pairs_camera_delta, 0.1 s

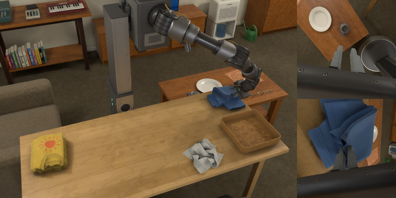R 545 -27 1866, -18 34 92, -31 -91 27, 6. L 283 -355 2103, 26 74 62, -48 66 -58, 20. Base. Camera 2037, 0 -77 -64

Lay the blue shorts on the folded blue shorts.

R: position x=+2 y=+11 z=+3 rotation rx=+2.4 ry=-0.7 rz=+0.8 grip=-1 | L: position x=+0 y=+0 z=+0 | base forward=+0 left=+0 turn_left=+0.0
